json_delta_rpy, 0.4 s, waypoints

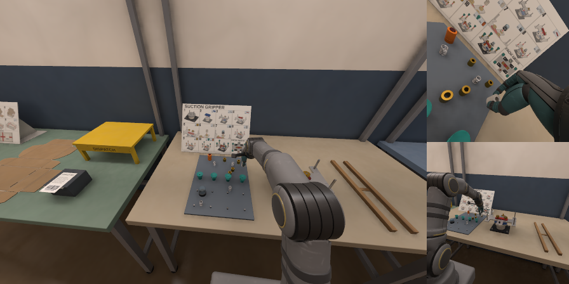R 588 71 54, 0 1 -100, 100 3 0, 6, tips 13 26 104, 13 52 105, 6 37 54. Base. Camera 28 168 562, 82 9 -57, 11 -99 0

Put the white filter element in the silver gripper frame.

{"arm": {"position": {"x": -5.3, "y": -55.7, "z": 93.5}, "grip": 0.00, "thumb": {"thumb_x": 1.1, "thumb_y": 12.2, "thumb_z": -3.6}, "index": {"index_x": 2.0, "index_y": -11.0, "index_z": -3.3}, "middle": {"middle_x": 0.0, "middle_y": 0.8, "middle_z": -1.3}}, "base": {"forward": -0.1, "left": 0.0, "turn_left": 0.0}}
